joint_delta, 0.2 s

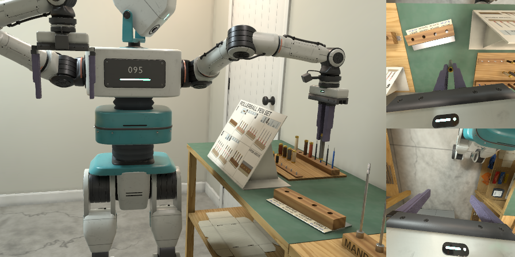R joints 125 49 -90 113 -57 105 -111, 350 -200 351, 0 0 -100, 0 100 0, 128. L joints 113 8 97 88 -114 -81 10, 333 604 213, -1 0 -100, -98 -22 1, 15. Torso joints 389. Base. Camera 1437 -66 486, -96 20 -21, 20 98 3

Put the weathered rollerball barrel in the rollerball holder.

R500500500500500500500500 L481473518445514482590485 B500500500
